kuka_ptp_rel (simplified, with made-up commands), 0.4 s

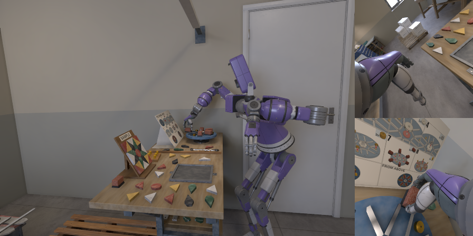R joints 31 122 -29 123 60 -54 107, 389 -503 98, 0 0 -100, 50 -87 0, 53, tips 15 11 125, 23 79 125, 6 80 125, -10 43 56. L joints 132 91 -94 129 59 -95 84, 415 423 158, 0 0 -100, -64 -77 0, 96, tips 15 12 123, 21 -106 124, 4 -106 125, -13 -107 122. Torso joints 397. Base. Camera 1043 1265 480, -30 -94 -15, -95 31 -5

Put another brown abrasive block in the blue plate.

R: PTP_REL {A1 0.46, A2 0.14, A3 -0.21, A4 2.11, A5 -0.96, A6 -1.05, A7 1.84}
R: GRIP(38.7)
